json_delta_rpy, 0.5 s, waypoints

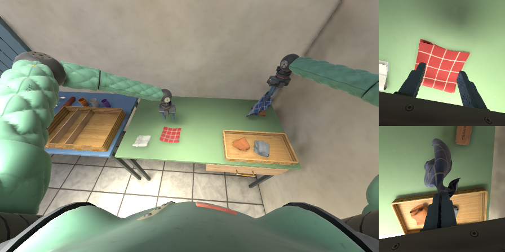R 841 -557 1114, 0 -1 -100, 2 -100 1, 2. L 769 151 944, 0 0 -100, -5 -100 0, 55. Base. Head 0 52. Camera 142 -4 1665, 61 0 -79, 0 -100 0

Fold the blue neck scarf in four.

{"right": {"position": {"x": 18.1, "y": 76.6, "z": 33.8}, "rotation": {"roll": 0.1, "pitch": 0.2, "yaw": -2.4}, "grip": 0.00}, "left": {"position": {"x": -0.1, "y": -0.2, "z": 0.3}}, "head": {"pan": 0.1, "tilt": 0.0}}
